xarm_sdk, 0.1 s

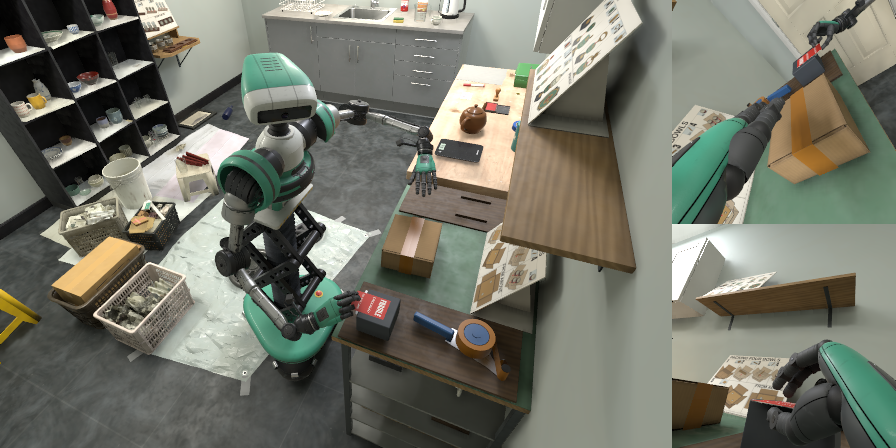R 485 -267 930, 53 80 -29, 46 2 89, 19, tips 15 31 124, 24 65 125, 6 64 125, -10 40 66, -21 39 60. L 536 284 1003, 13 -25 -96, -26 93 -28, 29, tips 55 -104 74, 27 -143 97, 4 -153 102, -17 -144 98, -40 -123 85. Base. Camera 785 -940 1930, -34 66 -67, 90 43 -4
right.set_servo_cartesian([484.8, -266.5, 930.0, 107.9, -20.9, 139.9])
right.set_gripper_position(165)
right.move_thumb(15.3, 30.5, 124.1)
right.move_index(23.7, 64.6, 125.1)
right.move_middle(6.0, 63.8, 125.1)
right.move_ring(-9.9, 40.0, 65.9)
right.move_little(-21.4, 39.1, 59.9)
left.set_servo_cartesian([536.1, 284.5, 1002.5, -163.8, 3.3, -163.5])
left.set_gripper_position(257)
left.move_thumb(55.4, -104.3, 74.0)
left.move_index(27.1, -143.2, 97.0)
left.move_middle(4.1, -153.3, 102.2)
left.move_ring(-17.5, -144.4, 97.6)
left.move_little(-40.1, -123.1, 84.8)
base.move(0.0, 0.0, 0.0)

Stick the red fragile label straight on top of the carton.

right.set_servo_cartesian([486.8, -269.0, 930.3, 108.1, -20.9, 139.4])
right.set_gripper_position(172)
right.move_thumb(15.2, 30.5, 124.1)
right.move_index(23.7, 63.5, 125.1)
right.move_ring(-9.9, 40.2, 65.5)
right.move_little(-20.5, 39.1, 59.6)
left.set_servo_cartesian([535.7, 284.1, 1001.7, -164.0, 3.1, -163.4])
left.set_gripper_position(254)
left.move_thumb(55.2, -104.4, 73.9)
left.move_index(26.7, -142.5, 97.8)
left.move_middle(4.0, -153.3, 102.2)
left.move_ring(-17.4, -144.7, 97.6)
base.move(-0.1, 0.1, 0.0)
